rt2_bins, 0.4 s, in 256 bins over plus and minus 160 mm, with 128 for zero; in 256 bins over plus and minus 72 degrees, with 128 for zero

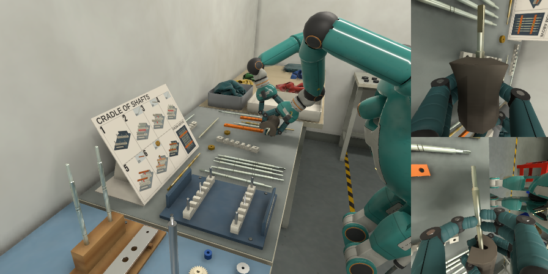R 484 -105 121, -47 4 -88, -88 3 47, 2, tips 0 -11 128, 12 8 130, -12 8 130. L 506 -7 103, 67 1 -74, 74 0 67, 15, tips 0 17 146, 12 -15 147, -12 -14 147. Base. Camera 356 1034 554, 34 -84 -43, -93 -38 1

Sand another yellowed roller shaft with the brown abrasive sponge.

0 128 127 128 128 131 128 255 128 128 128 128 128 128 128 128 128 129 148 129 128 126 127 255 128 128 128 128 128 128 128 128 128 128 128 128
